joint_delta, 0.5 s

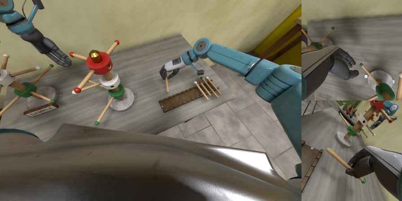R joints 77 25 -87 70 117 -54 -73, 511 -32 97, 2 16 -99, -18 97 15, 8, tips 15 36 124, 22 59 125, 4 59 125. L joints 78 76 -65 90 94 -99 92, 430 433 232, -18 -68 -71, -11 -70 71, 20, tips 15 -29 124, 21 -64 126, 4 -65 125. Torso joints 299. Base. Head 8 65. Camera 132 8 572, 42 6 -91, 14 -99 0

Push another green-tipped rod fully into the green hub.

R477379501456465675641492t501510497i500494498m500496499 L499498499498499501500499t500500500i500500500m500500500 T501 B500500500
